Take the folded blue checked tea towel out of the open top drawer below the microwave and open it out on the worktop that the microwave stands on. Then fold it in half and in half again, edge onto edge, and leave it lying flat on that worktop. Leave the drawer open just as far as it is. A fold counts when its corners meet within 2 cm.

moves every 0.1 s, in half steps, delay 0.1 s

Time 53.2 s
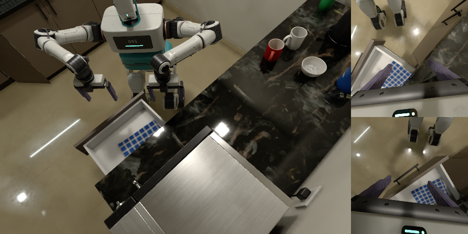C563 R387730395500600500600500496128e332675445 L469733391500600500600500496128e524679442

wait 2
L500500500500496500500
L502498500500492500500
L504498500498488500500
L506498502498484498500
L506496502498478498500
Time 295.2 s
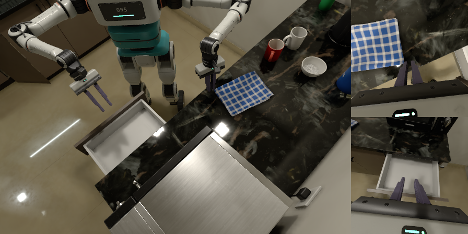C563 R399720376540581457427500432033e309668446 L522736409509598482410500457013e560671483

L498496506
L500500498500500500500
hold
L502500504498502500500
L515502519490510500500
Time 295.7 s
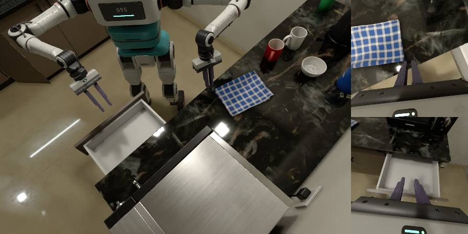C563 R399720376540581457427500432033e309668446 L522735410511597478410500456013e561670485

L531502533480520497500
L536500540476526497500
L536498542476528497500
L534500540476526497500e470460629
L534500540476526497500
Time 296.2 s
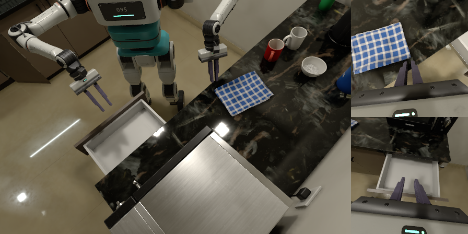C563 R399720376540581457427500432033e309668446 L531735420507590458403496476013e558659518

L532498539476526497500
L530498539476526497500
L526500537476526497500
L526500535478524497500
L525500531478520497500e460494548
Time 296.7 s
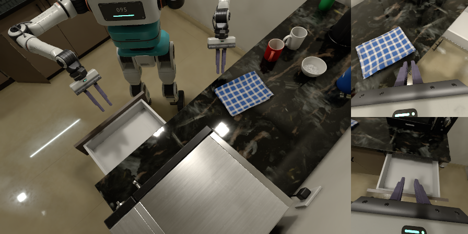C563 R399720376540581457427500432033e309668446 L539735431496578438400497502013e543649541

L525500527478516495500e459544564
L517502525480516497500e459576564
L507504520482514501500e464566550
L501504518482512505500e475530529
L501504518482510505500e487494511
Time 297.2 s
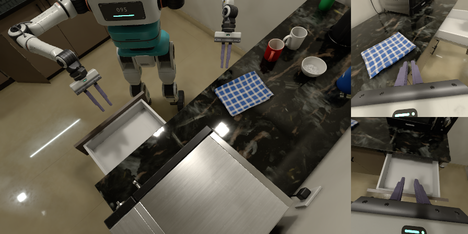C563 R399720376540581457427500432033e309668446 L543736438487564425401499516013e533662555

L505504518480508503500e498480498
L509504518478506503500e502482496
L509504518478506503500e502500498
L507504520474508505500e500520504
L505506524470510507500e500544504
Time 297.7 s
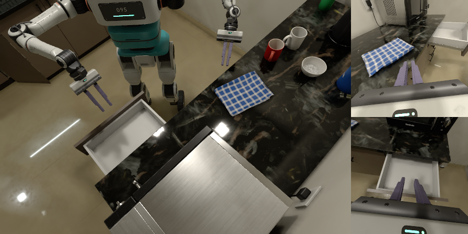C563 R399720376540581457427500432033e309668446 L545737443479547414403498523013e533661556

L505512526466510506500e498564508
L505522526466510506500e498578502
L501544522468506509500e507586488
L499566516468502509500e501610480
L500560508476502507500e489606481
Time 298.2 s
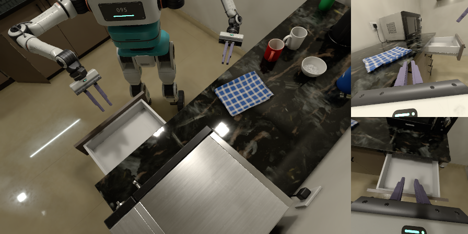C563 R399719376540581457427500432033e309668446 L546745450471515406405500530013e532685554

L498530502
L498508500500500500500
hold
hold
hold
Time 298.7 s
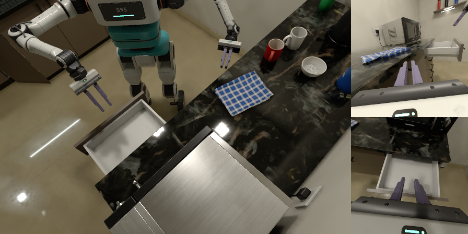C563 R399720376540581457427500432033e309668446 L546751451470507405405500530013e531692553

L502460496512500497500e520426507
L504424490526498493513e526366511
L505434484532496491500e520364503
L511456482532492491528e517382485
L513474481532490493500e519390469
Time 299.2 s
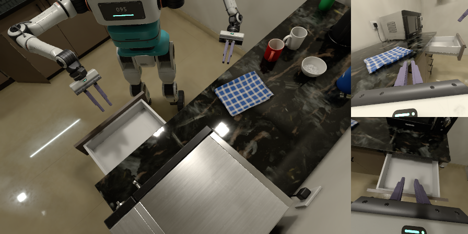C563 R399720376540581457427500432033e309667446 L548738448474531408404500527014e536663553

L515482479532488493540e514402465
L517486479532488493520
L519486481532486493516
L521490481532486493500
L523492479532488493511
